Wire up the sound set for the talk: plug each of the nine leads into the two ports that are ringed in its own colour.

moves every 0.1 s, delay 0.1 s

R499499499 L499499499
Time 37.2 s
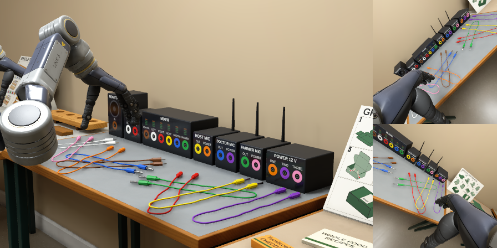C512 R452569584500600500588500548096t515488623i521606624m504606625r487607622l472604602e426558503 L373572681500600500412500452096t515512623i521394624m504394625r487393622l472396602e289568682

Rm500498500
Ri498500500m500481499r500489501l500498501
Ri496500500m500456485r500458494l502476507
Ri495500500m502446462r502437467l506446496
Rm502461457r503452448l507440467
Ri498500500m502484471l505464455
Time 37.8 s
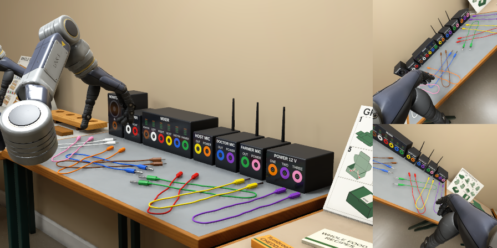C512 R452569584500600500588500548075t515488623i516605624m505551598r489548600l476560604e426558503 L373572681500600500412500452096t515512623i521394624m504394625r487393622l472396602e289568682

Rl501491466
Rm500499494l500501485
Rm500500495r500500498l500501496
Rr500500496l500501498e500509508
Rr500501497e499523517
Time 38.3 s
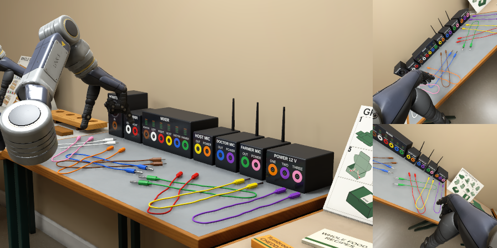C512 R452569584500600500588500548072t515488623i515606624m506543575r490540569l479539561e426560504 L373572681500600500412500452096t515512623i521394624m504394625r487393622l472396602e289568682

Rr500500498e497532525
Rr500500499e495532528
Re493529529
Re492524530
Re490523530
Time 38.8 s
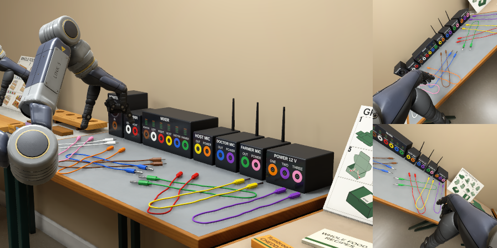C512 R452569584500600500588500548072t515488623i515606624m506543574r490540566l478539560e423575519 L373572681500600500412500452096t515512623i521394624m504394625r487393622l472396602e289568682

Re490519528
hold
hold
hold
hold
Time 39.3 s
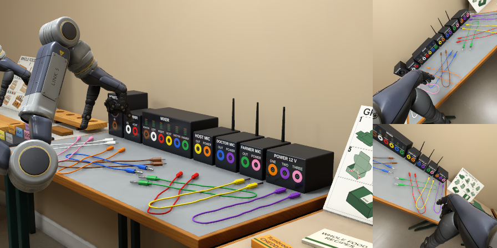C512 R452569584500600500588500548072t515488623i515606624m506543574r490540566l478539560e421580526 L373572681500600500412500452096t515512623i521394624m504394625r487393622l472396602e289568682

Li499500500m500513500r500505501
Li497500500m500539491r500528499l501515506
Li495500500m501555468r501560477l505546502
Li495500500m502544454r502557452l507562477
Lm502520462r505530449l506544454
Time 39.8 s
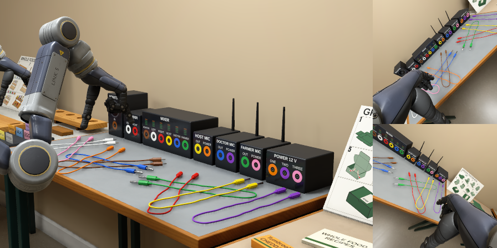C512 R452569584500600500588500548072t515488623i515606624m506543574r490540566l478539560e421580526 L373572681500600500412500452076t515512623i517395624m505446603r486444609l473432608e289568682

Lm501505481l504515459
Lr500500490l501500482
Ll501500497
Lr500500499l500500498
Ll500500498
hold
Ll500500499
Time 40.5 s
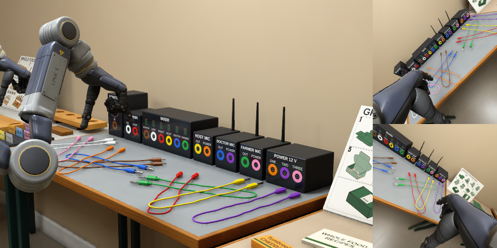C512 R452569584500600500588500548072t515488623i515606624m506543574r490540566l478539560e421580526 L373572681500600500412500452072t515512623i515395624m506457575r490460566l478461561e289568682

Le504503500
Le514515498
Le524526495
R500500499 Le529528493
Le531526492
Le531524490
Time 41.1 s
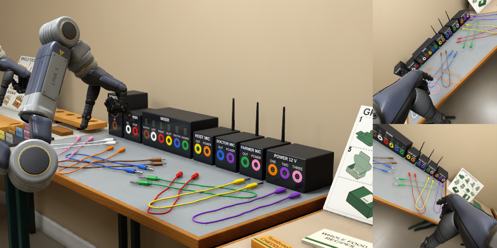C512 R452569584500600500588500548072t515488623i515606624m506543574r490540566l478539560e421580526 L373572681500600500412500452072t515512623i515395624m506457575r490460566l478461560e300580679

Le526518491
hold
hold
hold
hold
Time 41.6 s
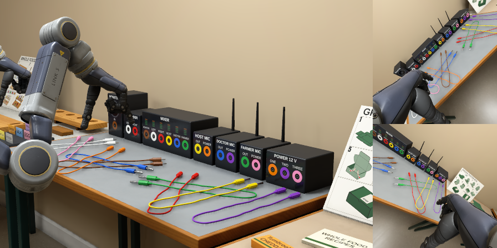C512 R452569584500600500588500548072t515488623i515606624m506543574r490540566l478539560e421580526 L373572681500600500412500452072t515512623i515395624m506457575r490460566l478461560e307584677

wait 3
R499498499 L500498499
R499494499e499496503 L500494499e502496499
R499488499e498490502 L499488499e502489499
R499483499e499483501 L499482499e500483499
R499478499e500479500 L499477499e501478500
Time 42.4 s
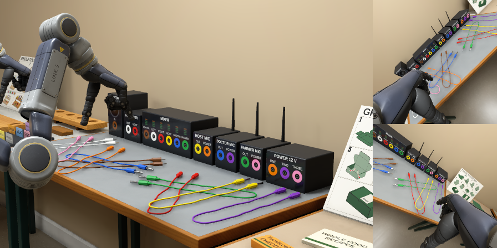C512 R452565584500600500588500548072t515488623i515606624m506543574r490540566l478539560e421576527 L373569681500600500412500452072t515512623i515395624m506457575r490460566l478461560e307580677

R499473499e501475501 L499473499e502475502
R499474499e502475502 L499474499e502475502
R499477499e501478501 L499477499e501478501
R500479499e500480500 L500479499e501480500
R500479499e500480500 L500479498e501480500
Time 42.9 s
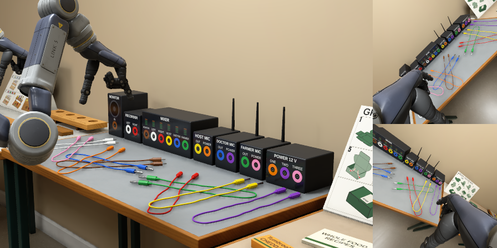C512 R452552584500600500588500548072t515488623i515606624m506543574r490540566l478539560e421563527 L373555681500600500412500452072t515512623i515395624m506457575r490460566l478461560e308567677

R499480499e499481500 L499480498e500481499
R499478499e500479500 L499478499e500479500
R499478499e500479500 L499478499e501479500
R499479498e500480500 L499479499e501480500
R499480498e500481500 L499480499e500481500
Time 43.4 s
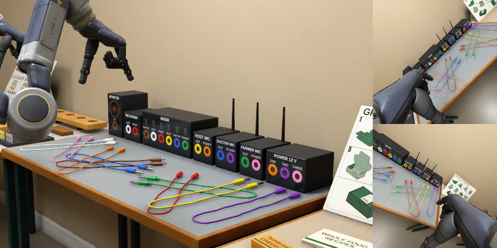C512 R452541584500600500588500548072t515488623i515606624m506543574r490540566l478539560e421551527 L373544681500600500412500452072t515512623i515395624m506457575r490460566l478461560e308555677

R500481499e500481500 L499480499e500481500
R500481499e500481500 L499480499e500481500
R499481499e499482500 L499481499e500482499
R499480499e499481500 L500480499e500481499
R499482499e499481499 L500482499e499482498
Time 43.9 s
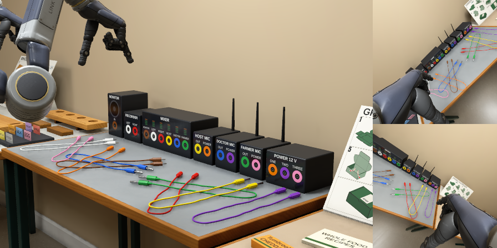C512 R452530584500600500588500548072t515488623i515606624m506543574r490540566l478539560e421541527 L373533681500600500412500452072t515512623i515395624m506457575r490460566l478461560e308545677

R499486499e498486498 L499486498e498486498
R499492498e499492499 L499492498e499492498
hold
hold
hold
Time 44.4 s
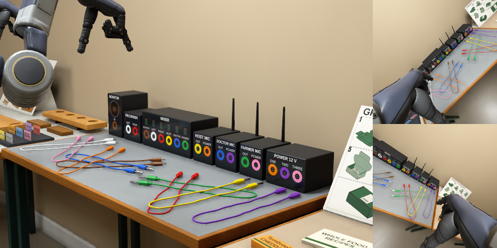C512 R452526584500600500588500548072t515488623i515606624m506543574r490540566l478539560e421537526 L373529681500600500412500452072t515512623i515395624m506457575r490460566l478461560e307541676

R499499499
hold
R499499499
L499499499
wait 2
B501500500
B505501501
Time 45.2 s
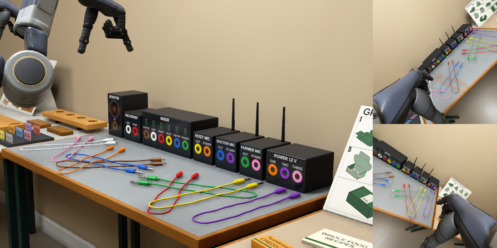C512 R452526584500600500588500548072t515488623i515606624m506543574r490540566l478539560e421537527 L373529681500600500412500452072t515512623i515395624m506457575r490460566l478461560e307541677

B512502503
B518503504
B524504506
B529505507
B534506508
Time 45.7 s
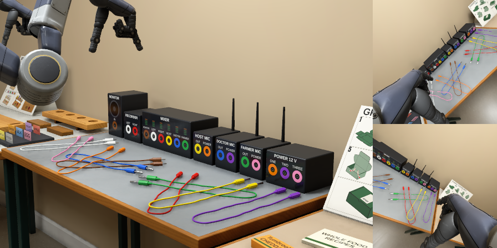C512 R460526593500600500587500550072t515488623i515606624m506543574r490540566l478539560e430537535 L379529689500600500413500450072t515512623i515395624m506457575r490460566l478461560e313541683

B538507509
B543508510
B547509511
B550509512
B552509512
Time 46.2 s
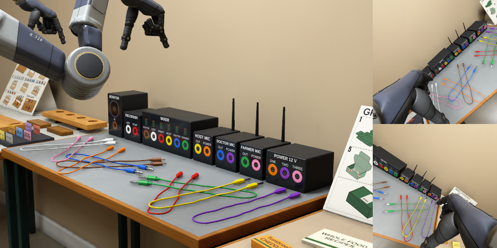C512 R477526614500600500585500553072t515488623i515606624m506543574r490540566l478539560e449537556 L392529707500600500415500447072t515512623i515395624m506457575r490460566l478461560e327541699

B554510513
B556510513
B557510514
B557510514
B556510513
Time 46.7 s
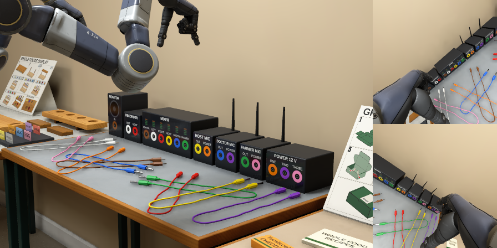C512 R498526643500600500582500557072t515488623i515606624m506543574r490540566l478539560e473537583 L409529731500600500418500443072t515512623i515395624m506457575r490460566l478461560e344541719

B555510513
B553510513
B551509512
B548509511
B544508510
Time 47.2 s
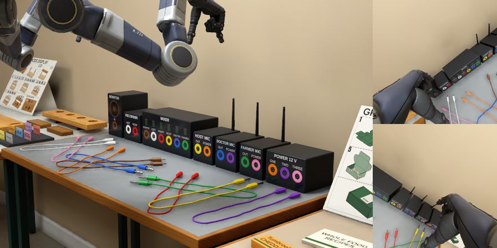C512 R516526670500600500579500561072t515488623i515606624m506543574r490540566l478539560e494537609 L423529754500600500421500439072t515512623i515395624m506457575r490460566l478461560e358541739

B540507509
B536506509
B531506508
B525505506
B519503504
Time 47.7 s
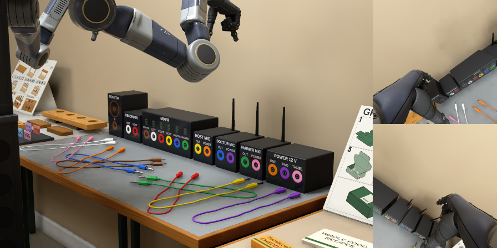C512 R527526689500600500577501564072t515488623i515606624m506543574r490540566l478539560e507537626 L431529770500600500423500437072t515512623i515395624m506457575r490460566l478461560e367541753

B514502503
B508501502
hold
hold
hold
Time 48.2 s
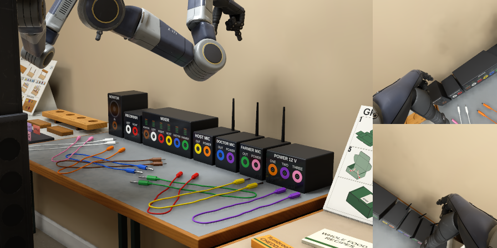C512 R529525692500600500577500564072t515488623i515606624m506543574r490540566l478539560e509537630 L433529772500600500423500436072t515512623i515395624m506457575r490460566l478461560e369541755

hold
hold
hold
hold
hold
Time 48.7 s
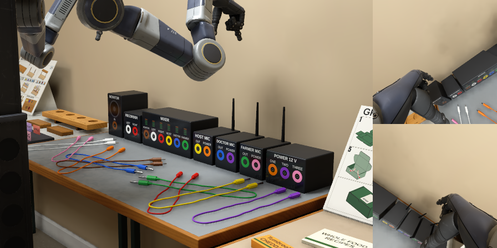C512 R529526692500600500577500564072t515488623i515606624m506543574r490540566l478539560e509537630 L433529773500600500423500436072t515512623i515395624m506457575r490460566l478461560e369541755

hold
hold
hold
hold
hold
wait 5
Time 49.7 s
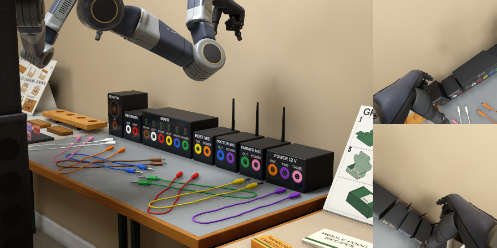C512 R529526692500600500577500564072t515488623i515606624m506543574r490540566l478539560e509537630 L433529772500600500423500436072t515512623i515395624m506457575r490460566l478461560e369541755

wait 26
R496503498500496500500t500503501i500497501 L495504498500500499500t500497501i500508502
R491508497501491500500t500511502i500489502e500507489 L490509498500499498500t500489502i500517500e485508492
R483516495501483501500t500511501i500489501e500511477 L482518497500498497500t500489501i500516497e470513485
R476522493501476501500t500511500i500487497e499514468 L474526496499498496500t500489500i500512490e459519475
R470528492501469502500t500509496i500489491e496517464 L468534496499497495500t500491496i501512484e455527461
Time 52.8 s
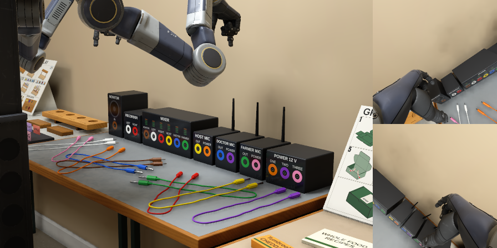C512 R523532691499600500559500581052t515500625i515591625m506543574r490540566l478539560e509541621 L426537772504600499425502434049t515500625i515415620m506457575r490460566l478461560e357547748

R466533492501465503500t500510491i501487483e489523469 L465539498499495494500t500490490i502510487e465536448
R465535493501463503500t501512483i501489486e482528479 L465542499499493494500t500488483i501510493e482544439
R466535494501463503500t501509486i501490492e480528486 L466543500499491494500t500490486i501509499e503547433
R468535495501463503500t501511491i501490498e481523491 L468544502500489493500t501489492i501505500e521545430
R469535496500463503500t500510497i500495500e484518495 L470543504500488493500t501490497i500505500e539539432
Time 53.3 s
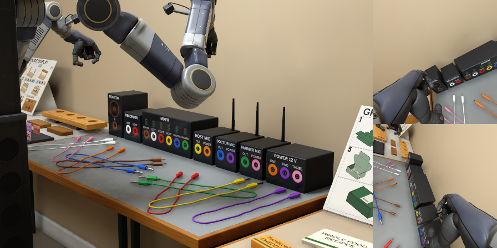C512 R504551688494600499495500600025t517518607i517571608m506543574r490540566l478539560e500555610 L408559772517599499436510424023t516482607i517431608m506457575r490460566l478461560e351570714

R471534497499464502500t501510499i501495500 L473540504500488495500i500501500e549528443
R472534499499464502500t499500499i500497499r500500499l501500499 L478535503500488496500t500497498i501507497m500500498r500500499l501500498e547517456
R473535500499463502500t500506497i502490495m500500498r500500497l501500498 L484526502500491497500t500502500i500502500m500500499r500500499l501500500e534509471
R473535501499463502500t500501500i500499500m500500501r499500500l501500500 L490516502500495498500t501498501r500500501e520503484
R472534501499463502500t501502501m500500501r500500501l500500501e503496511 L494507501m500500501r500500501e509501493
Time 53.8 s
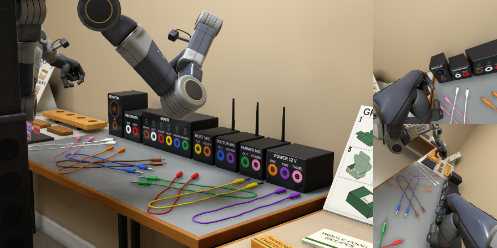C512 R489570688493599493432500573010t517528605i518563605m506543573r490540565l479539559e496559612 L398576775525597503451515414015t517476606i517435608m506457573r490460566l479461560e371579693

R472534501498463502500t501502500i500498501m500500501r500500501l500500501e508492512 L498502500500499500500t500497500i500501500e503500498
R474534500498464501500t501511496i502488495m500500497r500500497l500500498e508491518 Lt501491496i502510495m500500498r500500498l500499498e500501500
R474534501498464501500t500500501i500501501m500501500r500500501l500499500e510487522 L500499499t500499500i500499500m500500501r500500499l500500499
R475534502498463500500m500500501r500500501l500500501e507486528 Lm500500501
R478533504498463500500m500500502e501489535 Lr500500501l500500501
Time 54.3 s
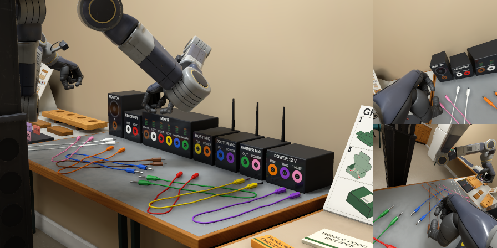C512 R475589688498599485401500512008t518530606i518563607m506544574r490540566l479539559e500554623 L398576775525597503452515413009t518471606i518436607m506457574r490460565l479461559e372579692

R479534506498464500500e495491540
R481534506498464500500t500499500
R482534507498463499500
R482533507499464499500
R484529506499467499500
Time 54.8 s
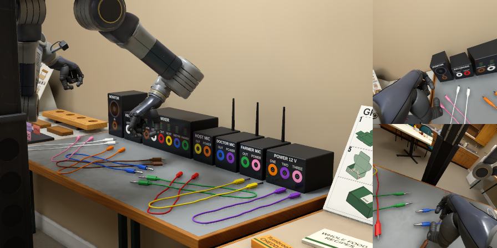C512 R465608693511598483416500446011t517528607i518566608m506543574r490540566l479539560e493549645 L398576775525597503452515413011t517472606i517434608m506457574r490460566l479461560e372579693

R486525504499472499500
R490518503500480499500 L500499498
R494511501501488499500
R498505500501494500500
hold
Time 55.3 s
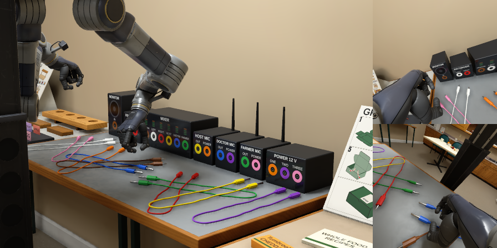C512 R461617695517598487438500422011t517528607i518566608m506543574r490540566l479539560e485548655 L397576775525597503452515413011t517472606i517434608m506457574r490460566l479461560e372579692

R500499499500500500500
hold
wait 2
R500499498
L499498498
hold
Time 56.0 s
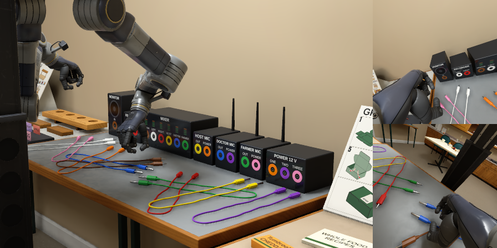C512 R461617695517598487438500422011t517528607i518566608m506543574r490540566l479539560e485548655 L397576775525597503452515413011t517472606i517434608m506457574r490460566l479461560e372579693

hold
hold
hold
Re495507497
Re491513495
R499500498e489514494
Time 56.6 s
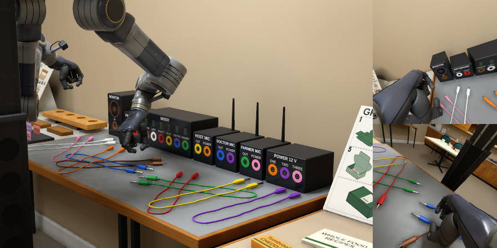C512 R461617695517598487438500422011t517528607i518566608m506543574r490540566l479539560e483551654 L397576775525597503452515413011t517472606i517434608m506457574r490460566l479461560e372579693

Re488513495
Re487512496
Re490509497
hold
hold
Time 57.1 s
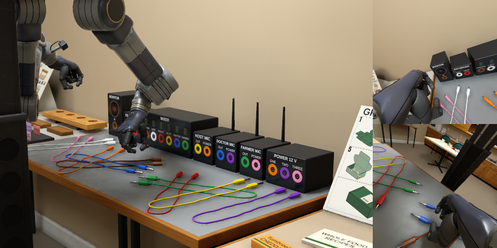C512 R460617694517598487438500422011t517528607i518566608m506543574r490540566l479539560e478556652 L397576775525597503452515413011t517472606i517434608m506457574r490460566l479461560e372579693

hold
R502503497
R503508495
R504514493
R505519492500499500500
R505519493
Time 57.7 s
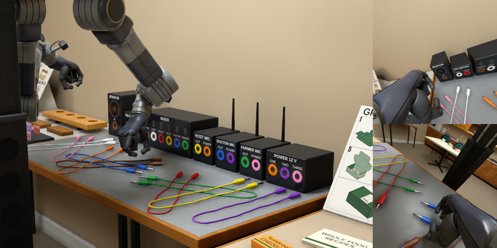C512 R462622693517598487438500421011t517528607i518566608m506543574r490540566l479539560e478558650 L397576775525597503452515413011t517472606i517434608m506457574r490460566l479461560e372579693

R503516496
R501510497
R500506498
hold
hold
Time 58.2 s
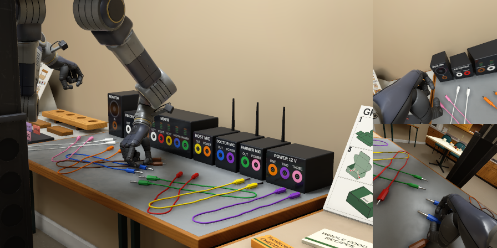C512 R463628691517598486439500421011t517528607i518566608m506543574r490540566l479539560e477558650 L397576775525597503452515413011t517472606i517434608m506457574r490460566l479461560e372579693

hold
R500501499
R499502499
R499503499
R499503499
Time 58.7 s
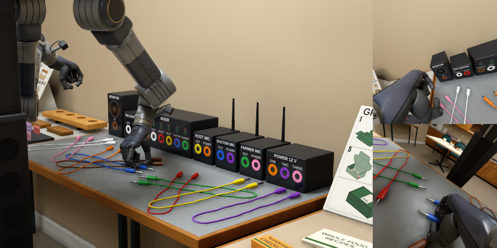C512 R463629691517598487439500421011t517528607i518566608m506543574r490540566l479539560e477558651 L397576775525597503452515413011t517472606i517434608m506457574r490460566l479461560e372579693

R499503499
R500503499
R500503498
R500503498
R500504498
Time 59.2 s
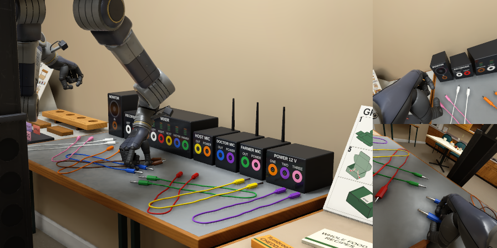C512 R463630691518598487439500421011t518528606i518565608m506543574r490540566l479539560e476558651 L397576775525597503452515413011t517472606i517434608m506457574r490460566l479461560e372579693

R500500499
Ri499501500
hold
hold
hold
Rt499499500
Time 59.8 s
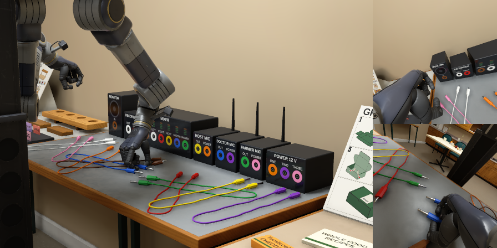C512 R463630692518598487439500421012t518528606i517566608m506543574r490540566l479539560e476558651 L397576775525597503452515413011t517472606i517434608m506457574r490460566l479461560e372579693

hold
R501496498
R501492498
R501492498500499501500
R500493499
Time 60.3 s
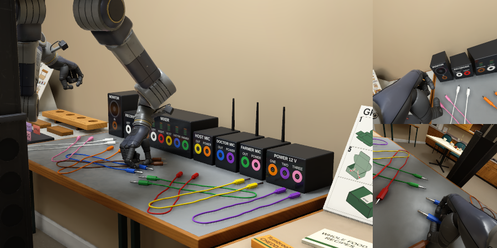C512 R463628691517598487439500421012t517527606i517566608m506543574r490540566l479539560e477559650 L397576775525597503452515413011t517472606i517434608m506457574r490460566l479461560e372579693

R500499498
R500505499
R500508499
R500505499t500502500i500498500
R500502499t501505500i501495500
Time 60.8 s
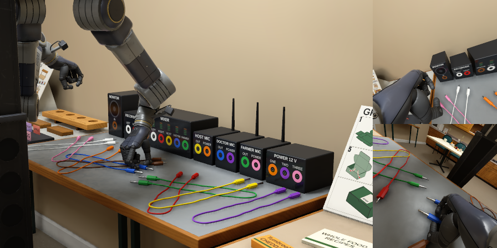C512 R463630691517598487439500420012t517528606i517566608m506543574r490540566l479539560e476558651 L397576775525597503452515413011t517472606i517434608m506457574r490460566l479461560e372579693

R500501498
Ri500495500
Rt500502500i500495500
Rt500502500i501495500
Rt500503500i501495500
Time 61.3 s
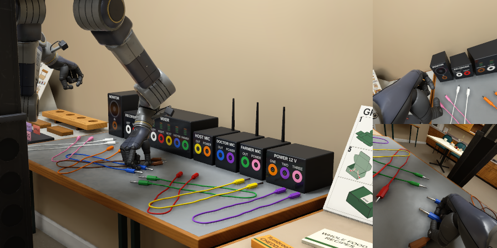C512 R463630691517598487439500420004t518532607i518559608m506543574r490540566l479539560e476559651 L397576775525597503452515413011t517472606i517434608m506457574r490460566l479461560e372579693

Rt500506496i501493496m500500499r500500499l500500499
Rt502517490i503484489m500500497r500500497l500500497
R500500499t503525483i505477482l501500497
Rt503525484m500500497r500500497
R500497499m500500497r500500497l501501498
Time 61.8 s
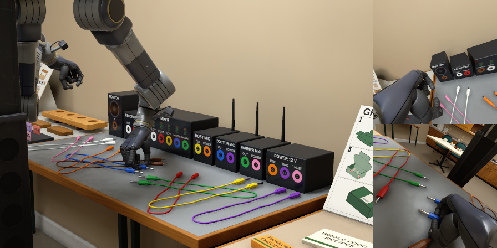C512 R463630691517598487439500420000t517535605i519557607m506543571r490540563l479539557e476559651 L397576775525597503452515413011t517472606i517434608m506457574r490460566l479461560e372579693

R500494499t504523485m500500497r500500497l501500498
R500487499t504523485m500500497r500500497l500500498
R500480499500501500500i505477483m500500497r500500497l500500498
R501476501501506499500
R502475505502511498500m500500497r500501498l500501498
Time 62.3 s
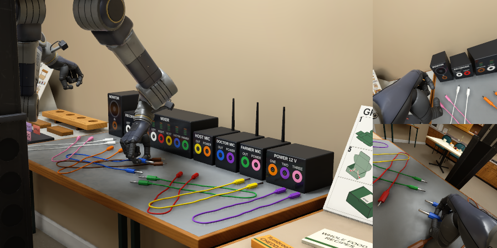C512 R463622692517598487436501423000t517536605i519557607m506543566r490540559l479540554e479559649 L397576775525597503452515413011t517472606i517434608m506457574r490460566l479461560e372579693

R503478510502519498500
R503482514503527497500
R504488515503533496500m500501498r499501499l500501499
R504493513502536496500
R504497511502537496500
